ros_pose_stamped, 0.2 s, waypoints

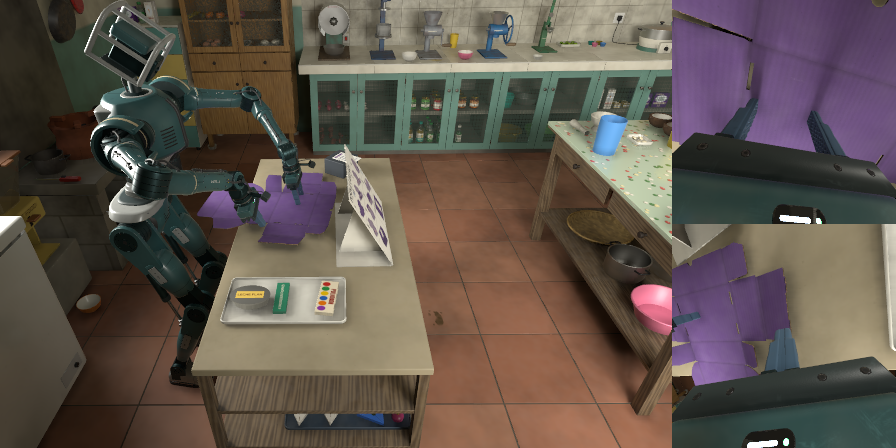R 431 -180 126, 30 27 -92, -1 -96 -28, 0. L 519 182 17, 17 -1 -98, -7 -100 0, 70. Base. Camera 734 -1469 980, -3 83 -55, 100 3 -1
right_pose: {position: {x: 0.4313, y: -0.1798, z: 0.1259}, orientation: {x: -0.978, y: 0.025, z: -0.149, w: 0.140}}
right_gripper: {position: 0.0000}
left_pose: {position: {x: 0.5189, y: 0.1820, z: 0.0166}, orientation: {x: 0.996, y: -0.037, z: 0.087, w: 0.002}}
left_gripper: {position: 0.0699}
base: {forward: 0.0000, left: 0.0000, turn_left: 0.000}

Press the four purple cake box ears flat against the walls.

right_pose: {position: {x: 0.4097, y: -0.1887, z: 0.1136}, orientation: {x: -0.973, y: 0.030, z: -0.154, w: 0.169}}
right_gripper: {position: 0.0005}
left_pose: {position: {x: 0.5120, y: 0.1562, z: 0.0126}, orientation: {x: 0.996, y: -0.029, z: 0.087, w: -0.001}}
left_gripper: {position: 0.0703}
base: {forward: 0.0001, left: -0.0002, turn_left: 0.000}
